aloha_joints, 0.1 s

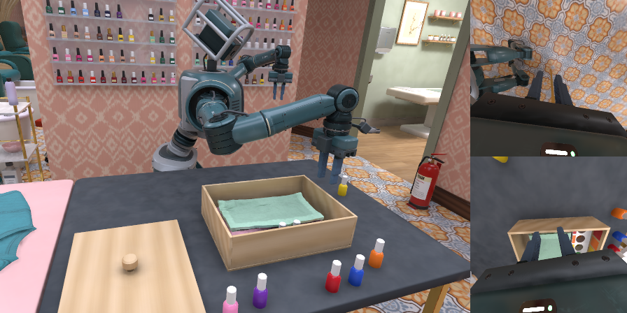R joints 89 83 -70 95 -89 109 -18, 386 -497 125, -1 -1 -100, 50 -86 0, 34. L joints 125 65 -94 121 -63 106 -31, 335 264 195, 0 0 -100, 100 0 0, 23. Torso joints 254. Base. Camera 130 -1252 457, 1 93 -36, 100 1 6
[2.179, 1.132, -1.640, 2.111, -1.093, 1.842, -0.536, 0.21, 1.557, 1.453, -1.227, 1.655, -1.548, 1.907, -0.322, 0.31, 0.254, 0.000, 0.000, 0.000]

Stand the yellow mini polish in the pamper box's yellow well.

[2.179, 1.132, -1.641, 2.110, -1.094, 1.842, -0.537, 0.21, 1.621, 1.348, -1.304, 1.659, -1.530, 1.884, -0.258, 0.31, 0.254, 0.000, 0.000, 0.000]
